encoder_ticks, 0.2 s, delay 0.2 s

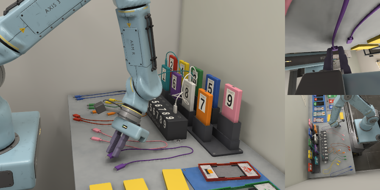R joints 8 45 11 124 -45 58 -13, 376 -48 830, -51 -27 -82, 46 -89 0, 14. Torso joints 521. Base. Camera 254 -732 1212, 27 91 -31, 96 -27 3
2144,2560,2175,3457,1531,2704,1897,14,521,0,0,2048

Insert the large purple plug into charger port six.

2182,2456,2238,3493,1625,2572,1956,8,521,0,0,2048
